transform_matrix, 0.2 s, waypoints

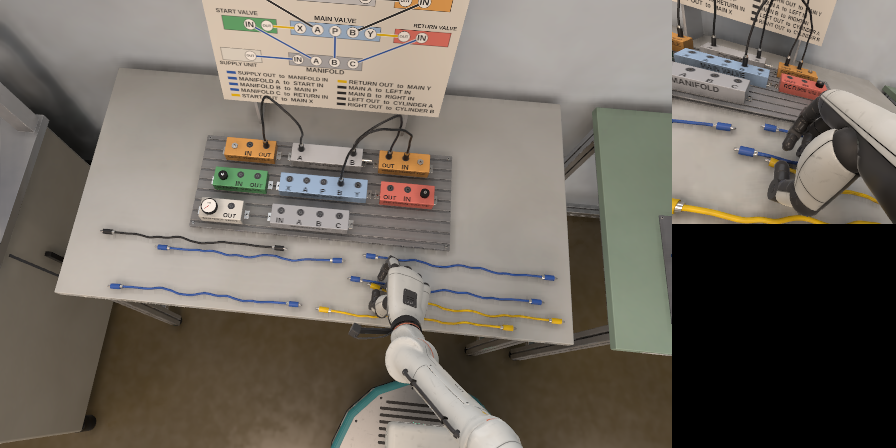R 497 233 21, 22 30 -93, 96 -25 14, 8, tips 24 46 154, 25 88 157, 9 62 105, -14 57 94, -30 55 85. Base. Camera 236 308 1230, 32 3 -95, 10 -100 0
matrix: 0.193 0.957 0.217 0.497 0.919 -0.254 0.301 0.233 0.343 0.142 -0.928 0.021; gripper: 0.008; thumb: 0.024 0.046 0.154; index: 0.025 0.088 0.157; middle: 0.009 0.062 0.105; ring: -0.014 0.057 0.094; little: -0.030 0.055 0.085
base: 0.000 0.000 0.000

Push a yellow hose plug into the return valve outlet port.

matrix: 0.205 0.957 0.204 0.497 0.918 -0.260 0.300 0.234 0.341 0.126 -0.932 0.010; thumb: 0.025 0.045 0.155; middle: 0.009 0.062 0.106
